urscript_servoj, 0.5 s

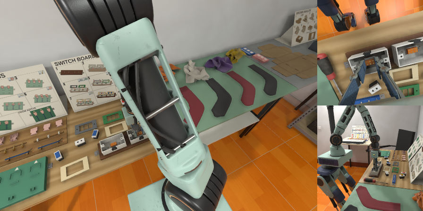R joints -32 27 -25 132 27 25 -18, 375 56 53, 0 0 -100, -4 100 0, 29. Torso joints 335. Base. Camera -8 106 687, 60 -25 -76, -38 -93 0
servoj([-0.5616, 0.4713, -0.4442, 2.3118, 0.4753, 0.4396, -0.3139])
rq_move(202)
set_torso([0.335])
set_base([0.000, 0.000, 0.0000])

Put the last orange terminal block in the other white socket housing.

servoj([-0.5419, 0.4925, -0.4168, 2.3191, 0.4984, 0.4028, -0.3321])
rq_move(253)
